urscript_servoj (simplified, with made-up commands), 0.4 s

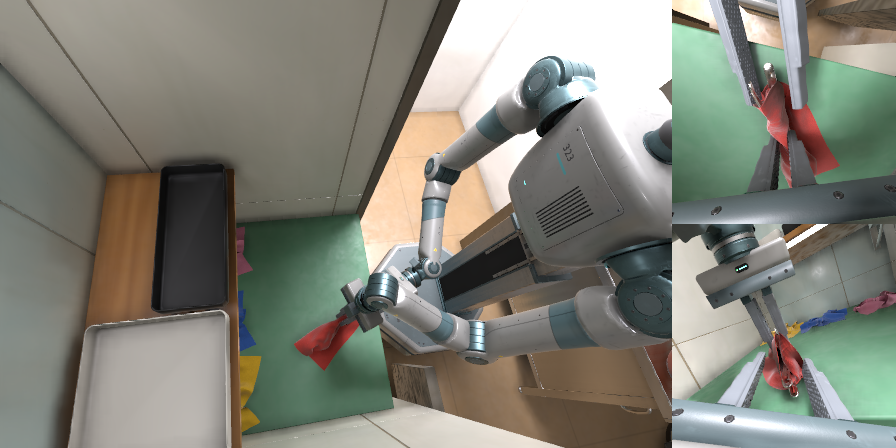R joints 9 11 -77 87 -86 -54 134, 476 115 838, 93 38 -2, 32 -81 -50, 58. L joints 14 4 -24 109 -1 -109 -136, 541 142 842, 24 9 -97, -36 93 0, 13. Torso joints 848. Base. Camera 695 259 1850, -16 -38 -91, -98 13 12
right: servoj([0.1577, 0.1979, -1.3483, 1.5182, -1.5084, -0.9339, 2.3393])
right: rq_move(140)
left: servoj([0.2385, 0.0773, -0.4230, 1.9067, -0.0187, -1.9012, -2.3701])
left: rq_move(228)
set_torso([0.848])
set_base([0.000, 0.000, 0.0000])

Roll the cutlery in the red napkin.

right: servoj([0.1695, 0.1931, -1.3558, 1.4876, -1.5284, -0.9319, 2.3138])
right: rq_move(158)
left: rq_move(235)
